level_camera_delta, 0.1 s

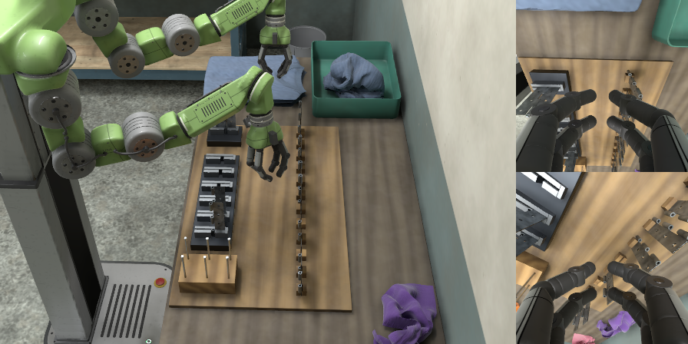R 14 1177 1279, 13 97 -21, 83 1 56, 14, tips 18 -15 147, 18 15 147, -18 15 147, -18 -15 147. L 34 1150 1708, -1 97 -25, 100 0 -4, 14, tips 18 15 146, 18 -15 146, -18 -14 146, -18 14 146. Base. Camera 1369, -1 68 74, 100 2 0

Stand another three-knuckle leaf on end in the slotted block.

R535503506499530498501t500501500i500500500m500499500r500501500 L501500500500500500501i500500500m500500500r500500500 B500500500
